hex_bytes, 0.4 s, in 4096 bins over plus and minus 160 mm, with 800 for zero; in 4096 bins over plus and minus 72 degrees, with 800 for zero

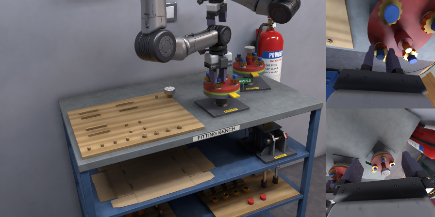R 240 317 1628, 7 99 14, 61 -16 78, 94. L 190 462 1257, 0 100 0, 93 0 37, 30. Base. Camera 609, -2 42 91, 100 6 0

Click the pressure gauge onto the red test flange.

800800800800800800000908762639800800800475800800800
